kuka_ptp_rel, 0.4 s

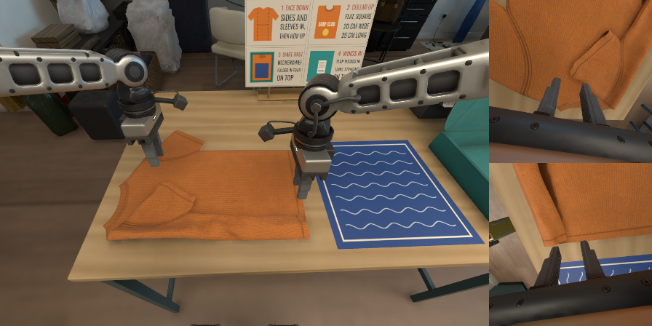R joints 100 31 -119 103 -77 69 -26, 387 -125 891, -18 -1 -98, 98 2 -18, 31. L joints 94 38 -112 83 104 -78 -47, 473 219 896, -18 -1 -98, -98 -4 18, 31. Torso joints 427. Base. Head 0 50. Camera 117 0 1296, 64 0 -77, 0 -100 0

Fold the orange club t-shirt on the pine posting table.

R: PTP_REL {A1 -0.08, A2 -0.06, A3 0.01, A4 -0.20, A5 0.06, A6 0.03, A7 -0.14}
L: PTP_REL {A1 -0.08, A2 -0.12, A3 0.01, A4 -0.25, A5 0.05, A6 -0.02, A7 -0.13}
SET_base({forward 37.9, left 0.1, turn_left 0.61})
